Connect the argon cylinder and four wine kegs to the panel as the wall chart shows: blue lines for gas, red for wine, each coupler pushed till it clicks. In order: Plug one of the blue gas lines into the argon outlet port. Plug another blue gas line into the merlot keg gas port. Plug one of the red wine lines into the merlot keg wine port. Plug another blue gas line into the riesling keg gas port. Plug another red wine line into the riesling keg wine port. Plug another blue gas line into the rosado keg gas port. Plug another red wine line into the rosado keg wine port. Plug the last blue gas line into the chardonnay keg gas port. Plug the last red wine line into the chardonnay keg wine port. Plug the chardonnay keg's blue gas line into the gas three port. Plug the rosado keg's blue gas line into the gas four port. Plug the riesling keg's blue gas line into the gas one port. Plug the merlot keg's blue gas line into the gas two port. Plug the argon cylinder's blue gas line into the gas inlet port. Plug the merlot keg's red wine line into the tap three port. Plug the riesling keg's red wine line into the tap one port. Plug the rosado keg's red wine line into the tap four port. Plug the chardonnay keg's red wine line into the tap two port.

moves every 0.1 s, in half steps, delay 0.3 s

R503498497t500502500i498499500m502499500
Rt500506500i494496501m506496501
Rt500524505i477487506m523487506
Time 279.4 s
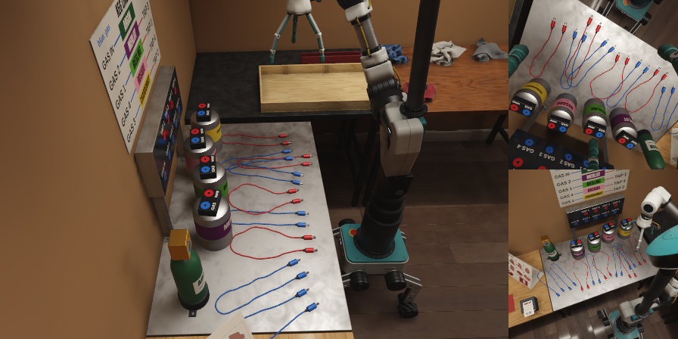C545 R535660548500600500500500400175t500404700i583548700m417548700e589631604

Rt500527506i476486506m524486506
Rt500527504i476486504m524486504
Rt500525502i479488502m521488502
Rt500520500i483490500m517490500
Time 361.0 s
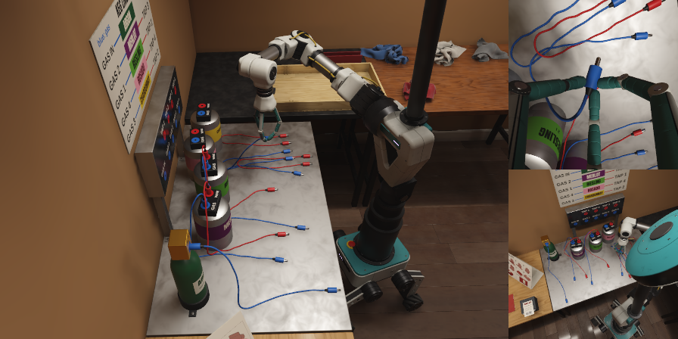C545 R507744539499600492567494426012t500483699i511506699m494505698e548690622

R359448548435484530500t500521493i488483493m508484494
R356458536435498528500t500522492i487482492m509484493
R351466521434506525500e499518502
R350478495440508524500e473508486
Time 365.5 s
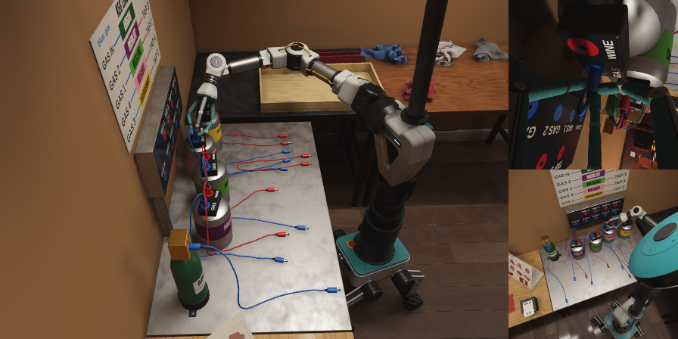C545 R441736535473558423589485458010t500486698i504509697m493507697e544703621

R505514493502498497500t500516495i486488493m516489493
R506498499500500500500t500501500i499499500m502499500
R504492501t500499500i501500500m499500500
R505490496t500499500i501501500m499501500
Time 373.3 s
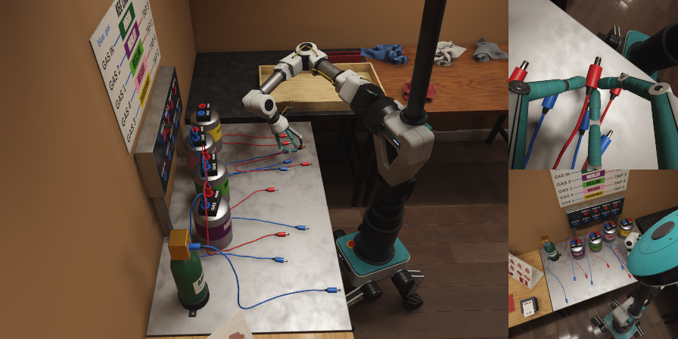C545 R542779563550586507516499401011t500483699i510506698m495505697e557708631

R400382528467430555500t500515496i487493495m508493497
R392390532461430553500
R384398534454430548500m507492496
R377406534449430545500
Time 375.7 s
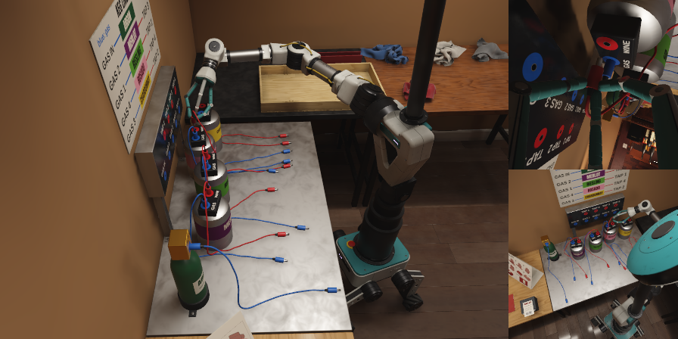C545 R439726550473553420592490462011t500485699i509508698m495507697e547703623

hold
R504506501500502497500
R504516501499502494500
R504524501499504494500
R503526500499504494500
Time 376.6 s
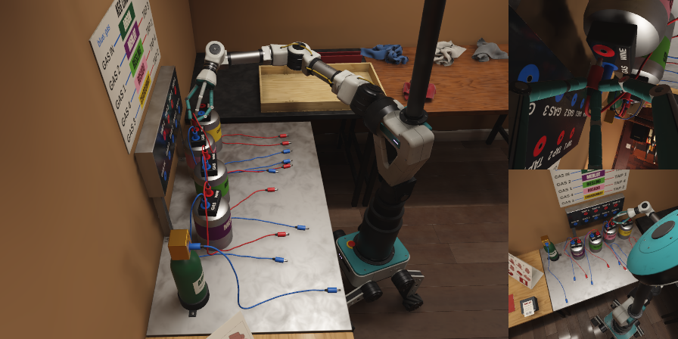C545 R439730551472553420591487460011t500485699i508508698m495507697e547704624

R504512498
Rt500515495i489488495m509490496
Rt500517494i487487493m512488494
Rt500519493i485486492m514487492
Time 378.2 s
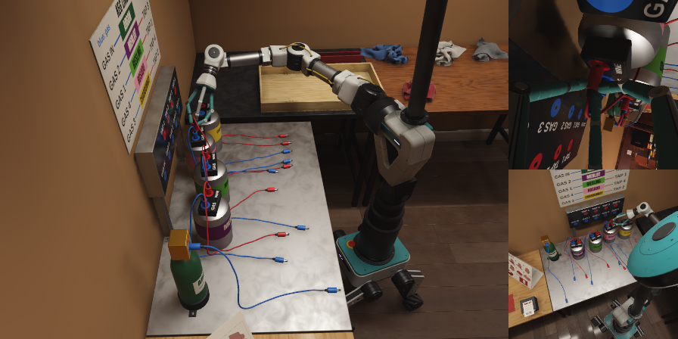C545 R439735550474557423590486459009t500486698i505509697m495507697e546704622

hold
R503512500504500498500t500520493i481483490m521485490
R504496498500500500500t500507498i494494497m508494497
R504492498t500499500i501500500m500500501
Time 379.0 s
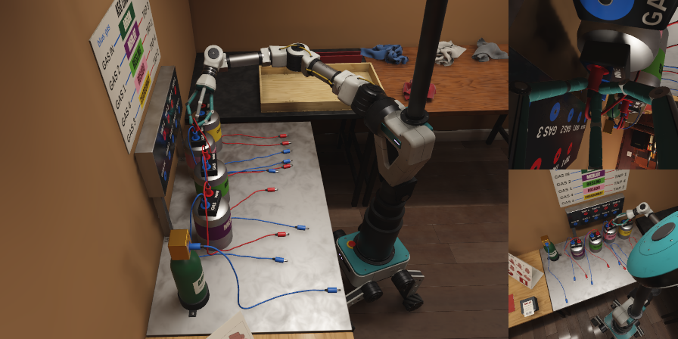C545 R438736551474558423590486459013t500485698i506511697m493509697e546704623

R569456565504502491500t500493501i511503501m489503501
R600460570513504475500t500494501i511501502m490503502
R621472565520506458500i507500502
R635488550528508446500i504499501m497501501
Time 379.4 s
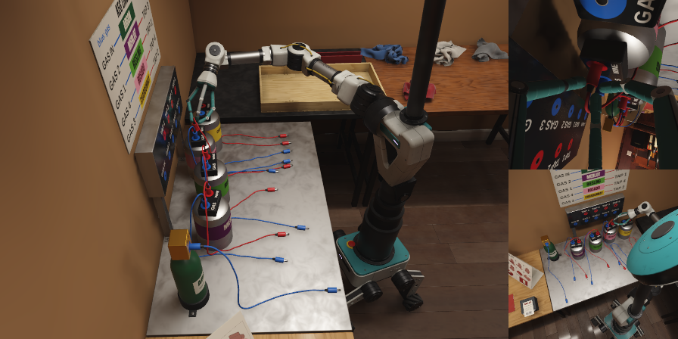C545 R442732556474558423590485459023t500480698i511513698m488511697e550704626

R641504539533512438500t500499500
R644520527539516437500
R643532519542518436500i501500500
R641542511545518439500
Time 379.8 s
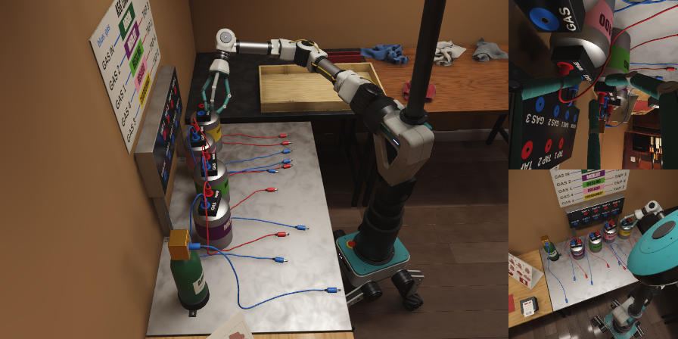C545 R461729566485570430584471453036t500476699i521513700m479513699e558704631

R637552506548520441500
R635562499552522443500
R630570495554522447500
R625580492554524450500
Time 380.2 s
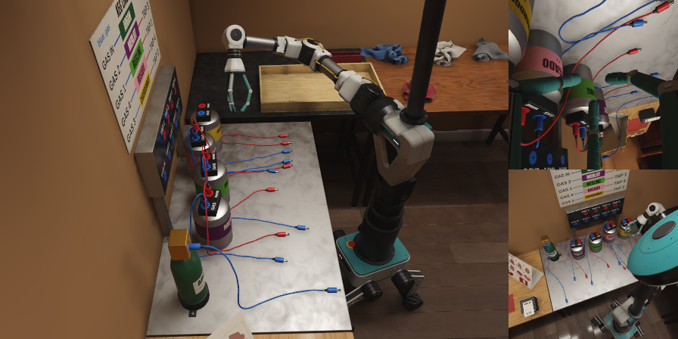C545 R482734570503584445568458440037t500475699i522512700m479513699e561704633

R619590490556524454500
R613602488559524458500
R604610487561524462500
R591620485561522465500
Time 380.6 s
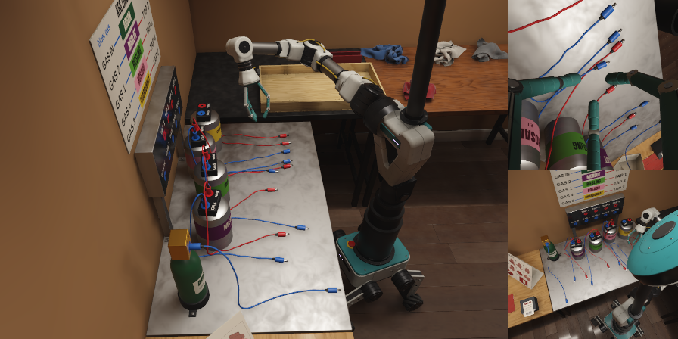C545 R507748571527592472544462418037t500475699i522513700m479513699e562706634

R578628486559522471500
R558626490546516479500e455492474
R542616493531510487500e468488480
R526588498
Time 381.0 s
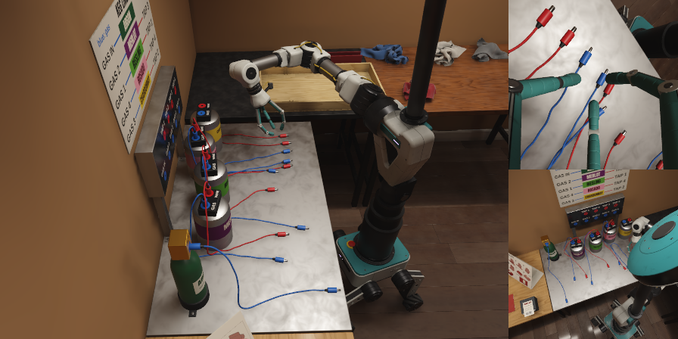C545 R522764571543590495528481406037t500475699i522513700m479513699e559707632

R516562499
R506534499
hold
R503504500
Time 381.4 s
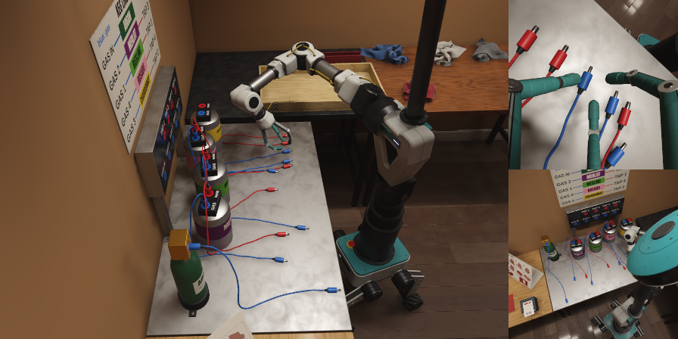C545 R531784571552585510520500402037t500475699i522513700m479513699e552706628

hold
hold
hold
R502506497500498500500i498499499m501499500
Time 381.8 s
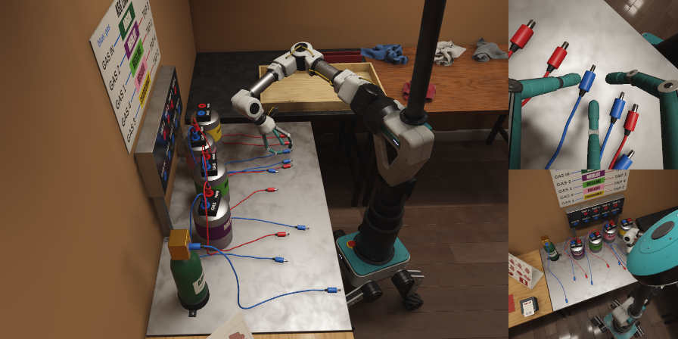C545 R531787571552585510520500402037t500475699i522513700m479513699e552706627

R503514495500496500500t500506499i491495497m508495498
R503526495500494500500t500501500i499499500m501499500
R503532495500494500500t500504499i495497499m505496499
R504530498t500499501i504502501m497501501
R504524498t500499501i503502501
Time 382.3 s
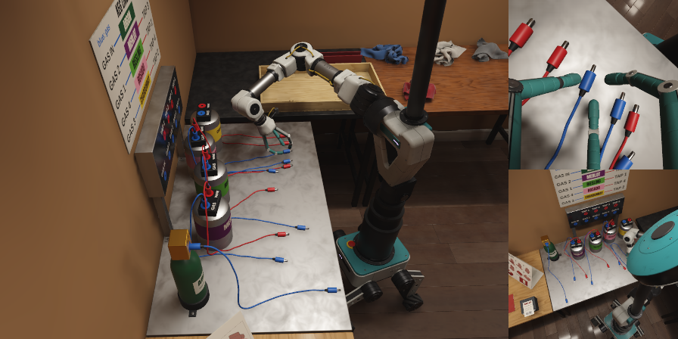C545 R531788570552585511521500402031t500477699i518511698m481511699e552706627

R501514498
R501508498
Rm495502502
Rm493503503
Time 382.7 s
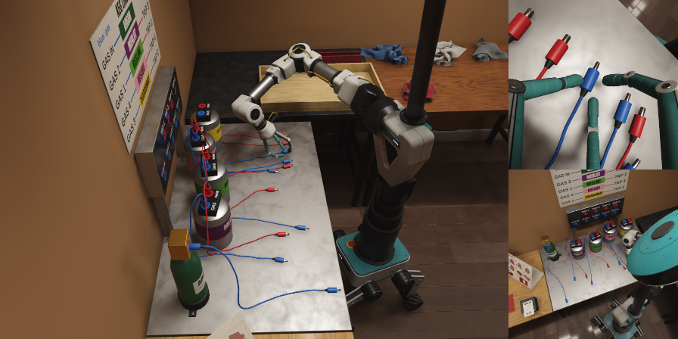C545 R531793570552585512523500403030t500477699i519511699m483510698e550707626

Rm492503503
Rm490504504
Rt500503500i498499500m495501503
R504504501t500508500i493496500m502498503
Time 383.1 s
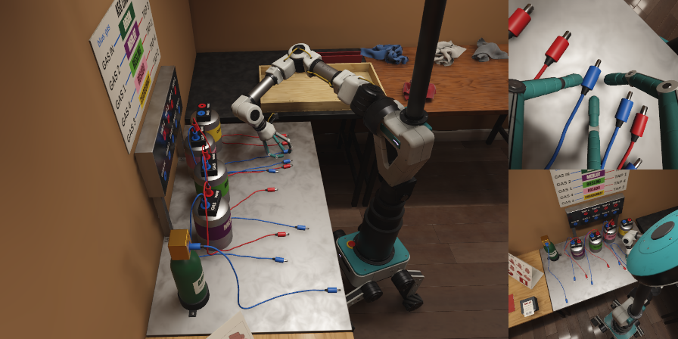C545 R531794570551585512523500403029t500477699i520512699m486509697e550707626

R506506502t500510500i491495500m500499502
R506508502t500505500i496498500m501498502
R504508501t500502499i499499499m498499501
R504510501t500508497i490493496m506494498
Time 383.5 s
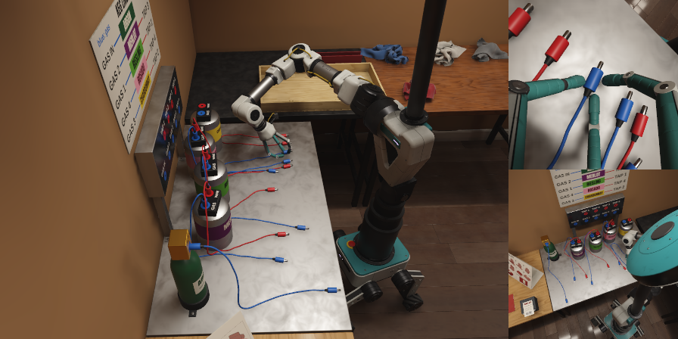C545 R531794570551585512523500403019t500483700i515509699m489508698e550707626

Rt500516494i481488492m513489494
Rt500521492i477485490m517487492
Ri481485491m515487493
Rt500519493i482484491m515486493
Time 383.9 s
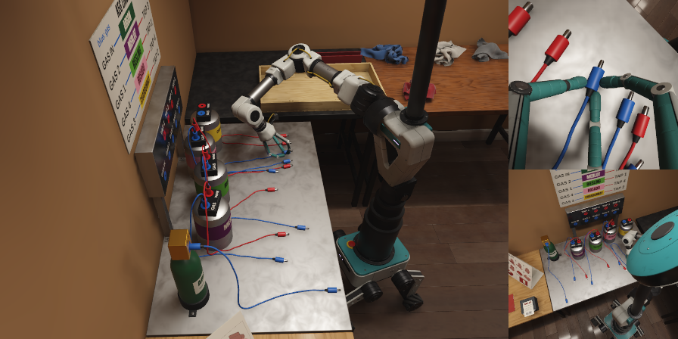C545 R531795570552585512523500403013t500485699i511509698m494507697e550707626

Ri483483491
Rm514485493
hold
hold
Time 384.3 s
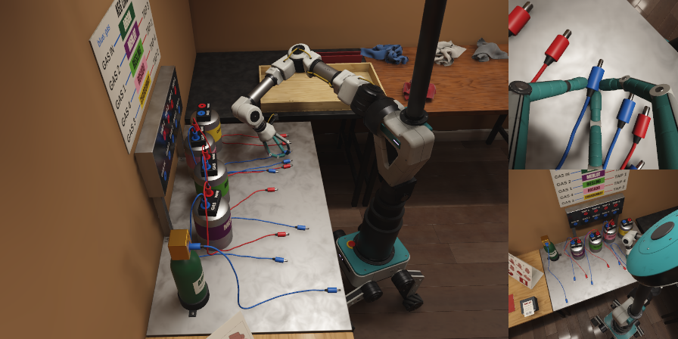C545 R531795570552585512523500403011t500486699i510509698m495507697e550707626

R497488500i483482491m513485493
R489468502
R469432503500494500500
R452396506499486504500t500514496i491487495m505489497e490470490
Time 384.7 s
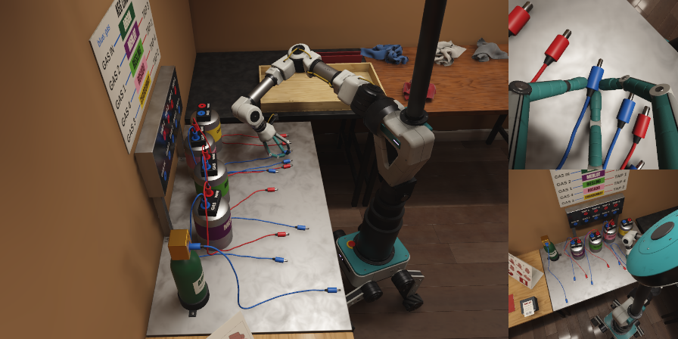C545 R531795570552585512523500403011t500485699i510508698m495507697e549707626

R439370511494470515500m504489497e498462496
R430358520488454528500t500515495i490486494m505488496
R429358529478442543500t500519493i488485493m508486495
R427366539469438552500t500521492i486483492m510485494
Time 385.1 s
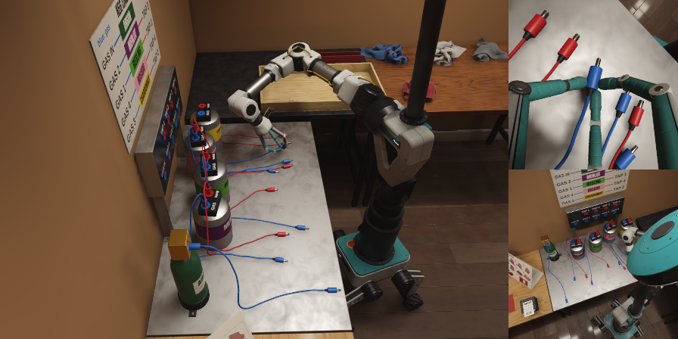C545 R524782571549586515530500404012t500484699i510507698m495506697e549703625

R424374547461438556500t500518494i489485494m507487496
R418380555454436556500t500515495i492487495m503489497
R412388560447436551500
R405394566442436545500i493487496
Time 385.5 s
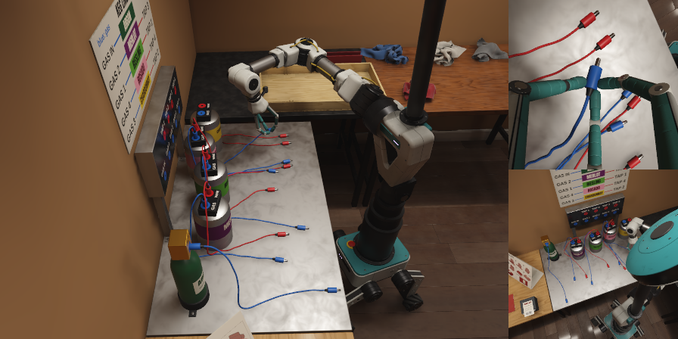C545 R511763576524596513555497417011t500484699i511506698m495506697e554701629

R399402568438442540500t500517494m503489497
R393408569436450536500t500518494i492487495m504488496
R385416566433466534500t500520493i489485494m506486495
R380424560432484531500t500521493i487484493m508484494
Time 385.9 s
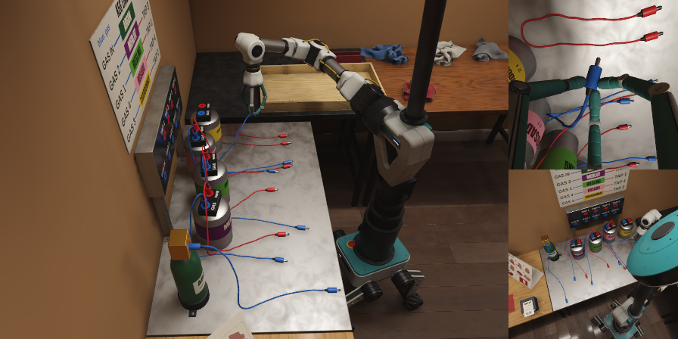C545 R493744585496598482584494446012t500483699i511506698m494506697e568708636

R372434550429496529500i486483492m509484494
R367444537430504527500t500521492
R362460506434508525500m508484494e439478465
R363476476441510522500e429484458
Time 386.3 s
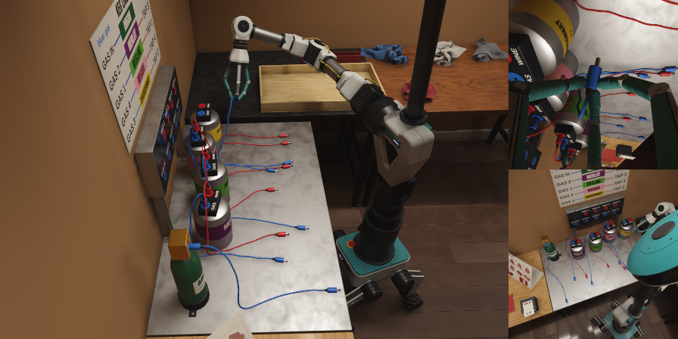C545 R473731592486583445592490462011t500483699i511506698m495505697e566706635

R383492441457508516500e432486458
R410504423475508512500e446496465
R443508424488504506500i487483492m507483494
R469508439
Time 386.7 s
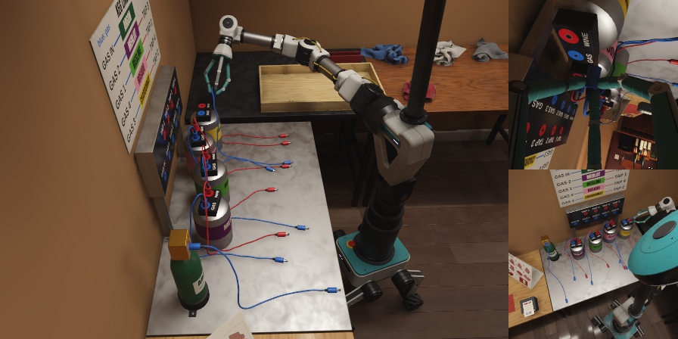C545 R450725589476558422592488462011t500483699i511505698m495505697e556703629

R487504462t500516495i493489496m500489498
R496502481499502502500
R502498490
Rt500517494
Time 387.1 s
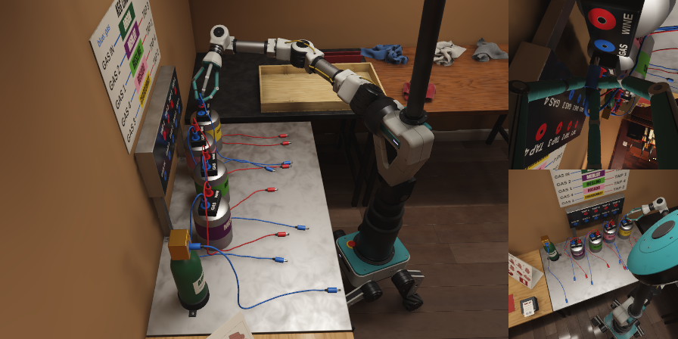C545 R442726580473553420592488462011t500483699i511505698m495505697e552703627

hold
hold
hold
hold
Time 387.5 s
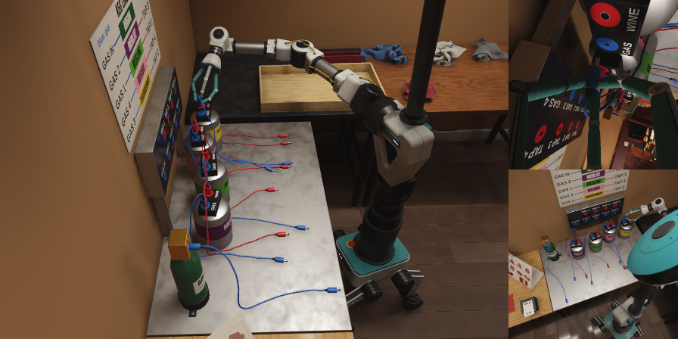C545 R442726578472553420591489461012t500483699i511505698m494505698e552703627

hold
hold
R507496497
hold
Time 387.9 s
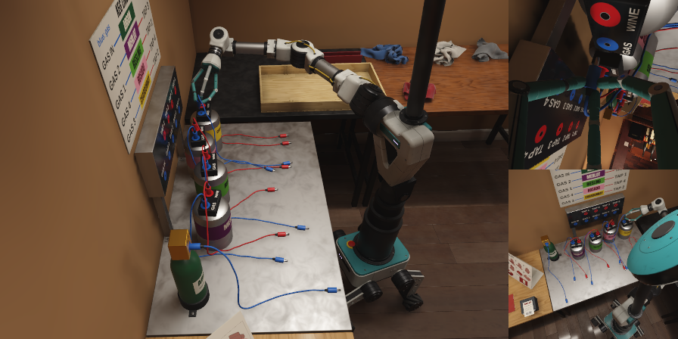C545 R442726578472553420591489461012t500483699i511505698m494505698e552703627

hold
hold
Rm502488497
hold
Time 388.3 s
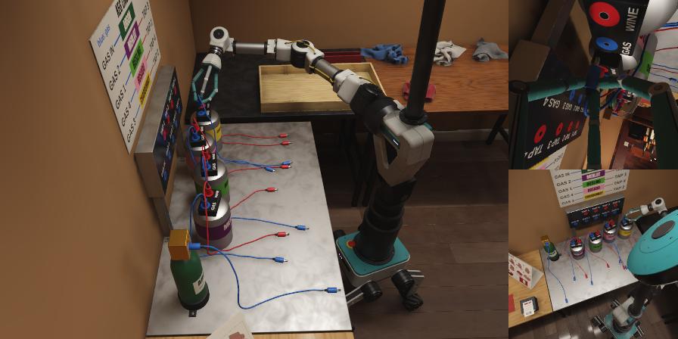C545 R442726578472553420591489461012t500483699i511505698m494505698e552703627

R506502499500500497500
R506510499497504493500
R506520499494506491500
R507524500494506491500
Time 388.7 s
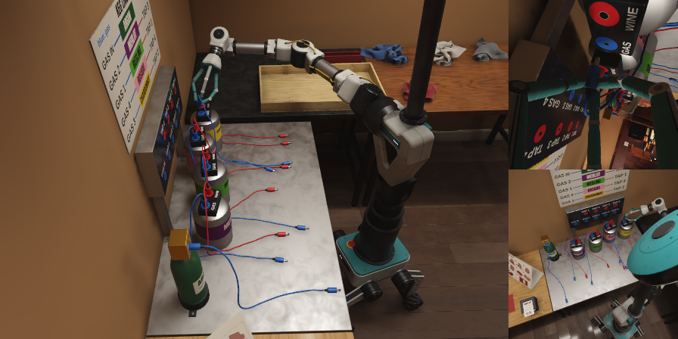C545 R442726578472553420591488461012t500483699i511505698m494505698e552703627

R507524500
R506520499
R504516498
R503516500501500498500
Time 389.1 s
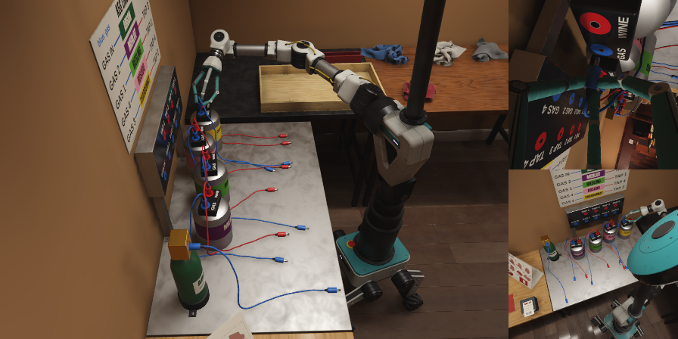C545 R442730578473552419590484459012t500483699i511505698m494505697e552704627

R503514500
R503510500
Rt500519494i492487495m505486495
Rt500520493i490485494m508484494
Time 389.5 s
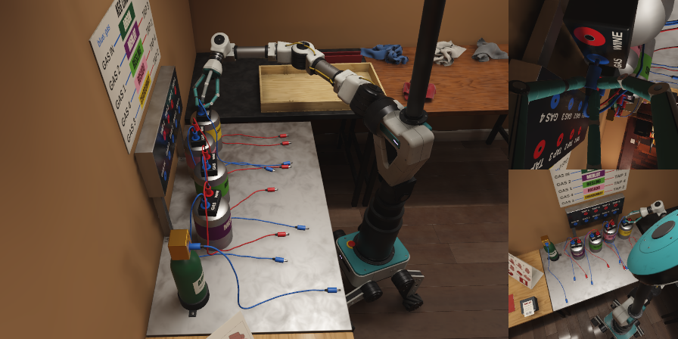C545 R443733578473552419589482459012t500483699i511506698m494505698e553705628

Rt500522493i488484493m510483493
hold
Ri489483493
R504506498504500498500t500533486i480478488m518478488
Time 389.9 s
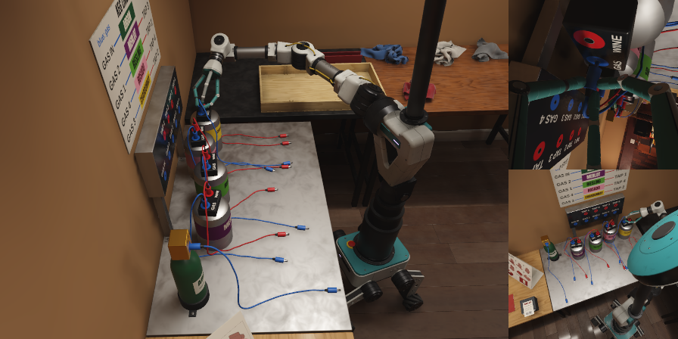C545 R442733578473552419589483459011t500483699i510506698m494505697e552705628

R502510497507502497500t500534485i478477486m520477486
R502516497509502494500t500531487
R500522497513502492500t500530488
R501528498513500492500
R500534500
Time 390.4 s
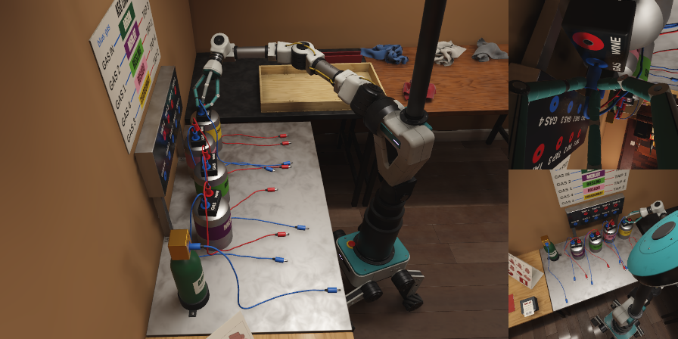C545 R442734578473553420589483458010t500484698i509506698m495505697e552705628

R502536501506500495500i480475487m519476487
R502536501t500529489i471481484m528482485
R502530501
hold
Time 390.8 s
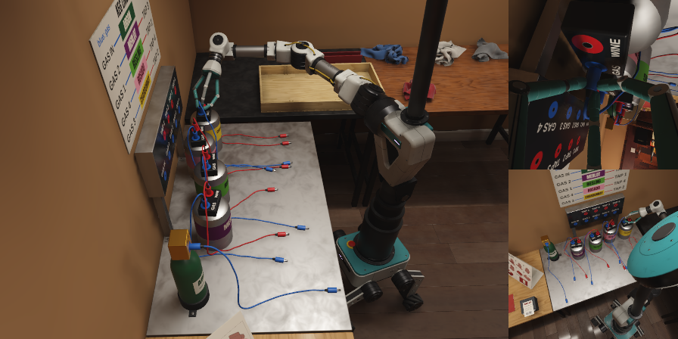C545 R442736578474558422589482457010t500484698i508507697m493506697e551704626

hold
R503512500502500497500t500521492i480484489m522485489
R504496498501500498500t500507498i493494497m508495497
R504492498t500499500i501500500m500500501
R506488499500500500500t500498500i501500500m499500500
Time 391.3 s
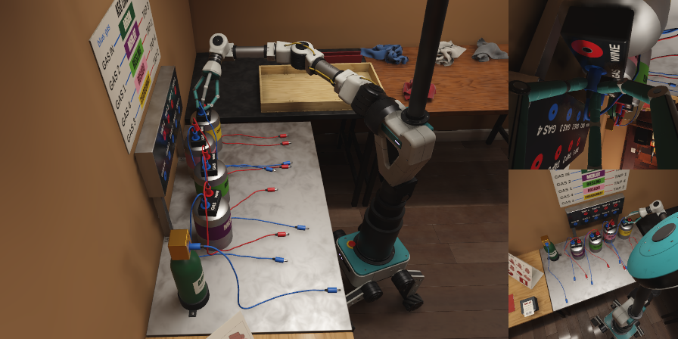C545 R442736578474557422589482457010t500485698i505508697m493507697e551704626

R510480510t500498500i501500500m499500500
R520472524t500498500i501501500m498500500
R550460547500502497500t500495500i507503500m493502500
R584456565500504490500t500493501i511504501m489504501
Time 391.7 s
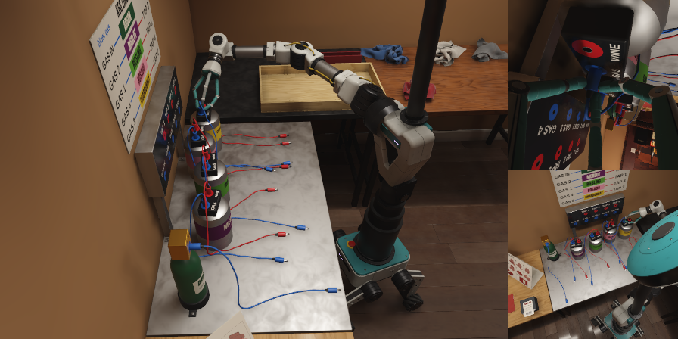C545 R442736579474558422589482457015t500483698i508510698m492509697e551704627

R622462563501510474500t500495501i511502501m490503501
R650480551505516457500i507501501m494502501
R665504529512522445500m497501501
R669524513517524437500
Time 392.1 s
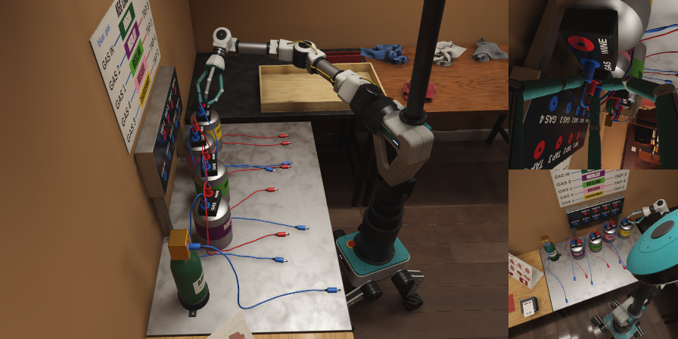C545 R450730587475558423587479456030t500476699i516513698m483512698e559706632

R666542499525524432500e569544526
R662554488530524428500t500499500e555540516
R652566481538524429500e541534511
R646576475544522430500
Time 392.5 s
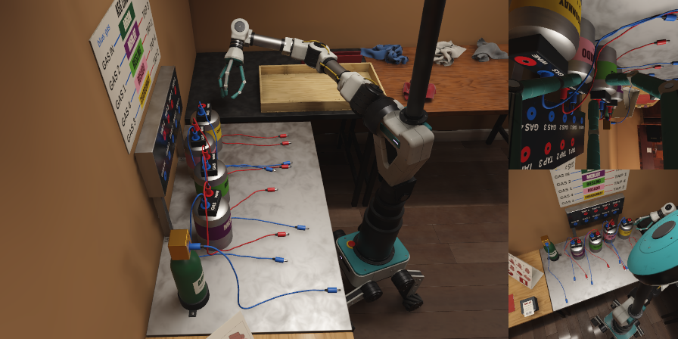C545 R473731592482566427575461446036t500476699i521513699m479513699e571711638

R635586470550522432500i501500500
R625594468556522434500
R611604467563522437500
R601612468568520440500
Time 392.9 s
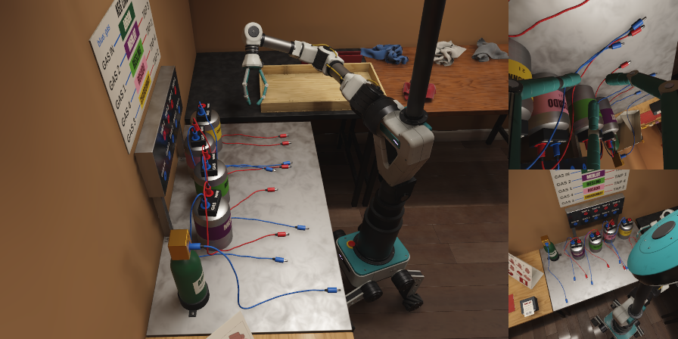C545 R502744590504583445545449427037t500475699i521513699m479513699e581718641

R583620468572516445500
R569624470573512451500
R550620477565506460500
R534610482551500469500
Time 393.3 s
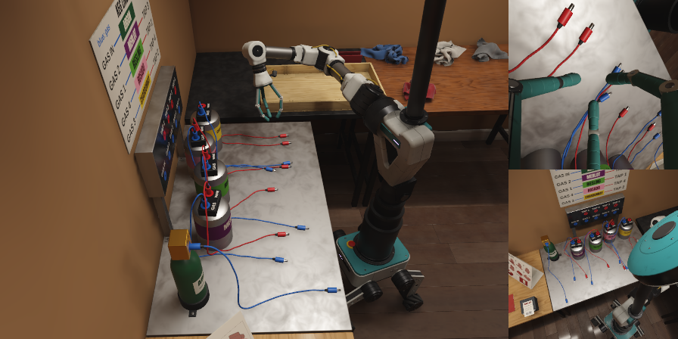C545 R521762587530591473519467408037t500475699i522513699m479513699e577715640

R521588488530496482500
R513562492516498491500
R507536497
hold
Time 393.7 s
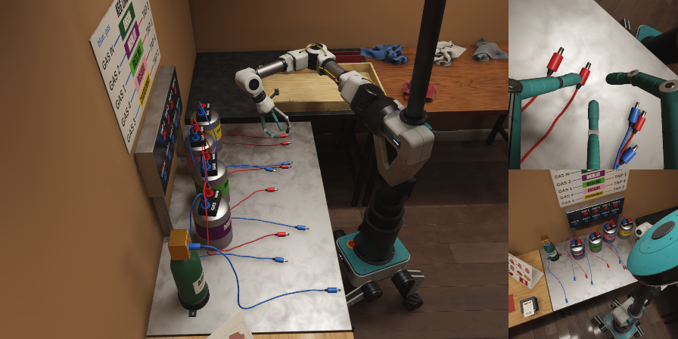C545 R530780585551586503512496401037t500475699i522513699m479513699e564711635

hold
hold
hold
hold
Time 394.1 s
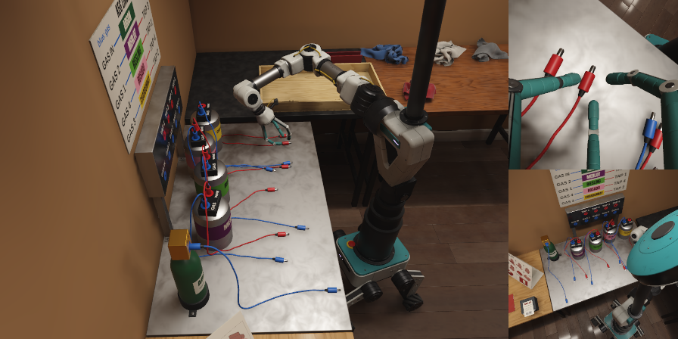C545 R530787585553585507513500401037t500475699i522513699m479513699e562711634

hold
hold
R501498498
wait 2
R502506497500498500500i499499500m501499500
R504514498498496499500t500507498i491494497m509494497
R504526498t500501500i499499500m501499500
R502532497500496500500t500505499i494497499m506496499
R502530497t500513497i485491495m515491495
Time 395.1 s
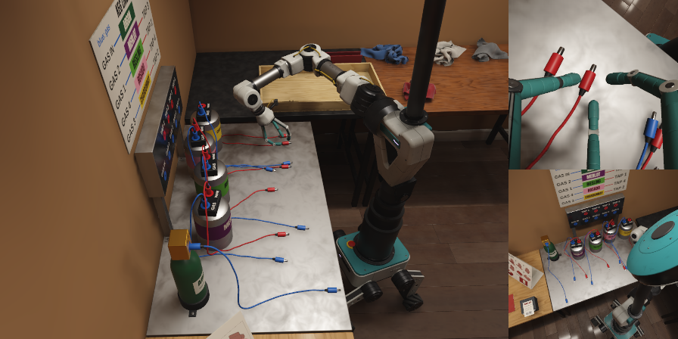C545 R530787585552585507513500401037t500475699i522513699m479513699e562711634

R504526498t500499501i503501501m497502501e492498497
R503516500e496494499
Rt500490504
Rt500496501
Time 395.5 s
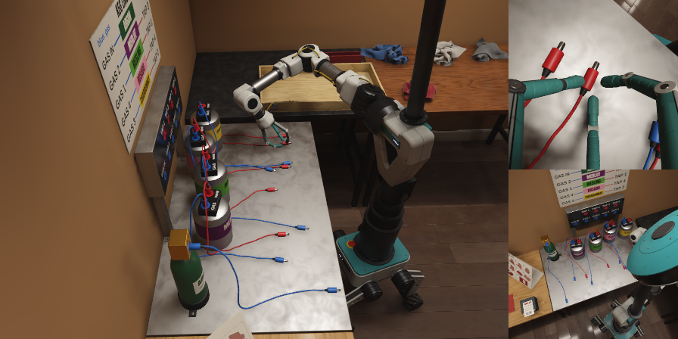C545 R530792585553585508515500401008t500487696i508505695m492504695e561711633

Rt500499500m492503503
Rt500501499m491504503
Rm490504504
Rt500503500i498500500m495501503
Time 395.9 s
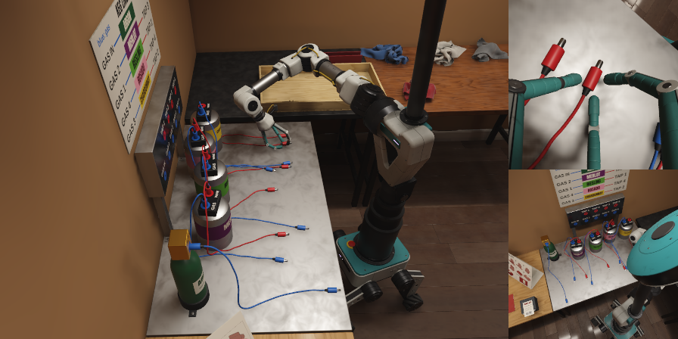C545 R530794585553585508515500401029t500475700i520511699m486509697e560710633

R504504498t500508500i493497500m499500502
R504506498t500511500i491495500m500499502
R504508498t500505500i497498500m500499502
R504508498t500499500i501500500m500499502
R506510499t500507497i492494497m503497499
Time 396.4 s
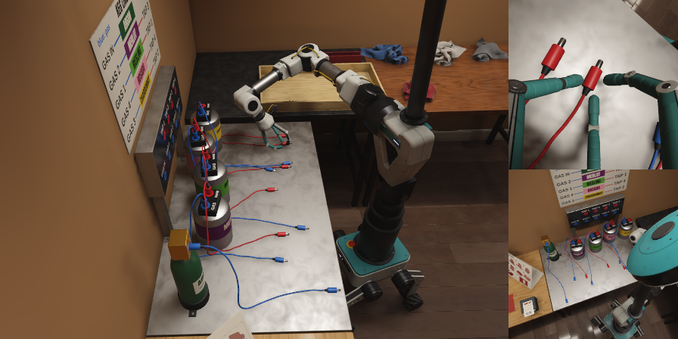C545 R530794584552585508515500401020t500483699i516509699m488508697e560710633

R506508499t500516494i482489493m508493496
Rt500522492i475485489m513489493
Ri480485491m513488494
Rt500519493i485484492
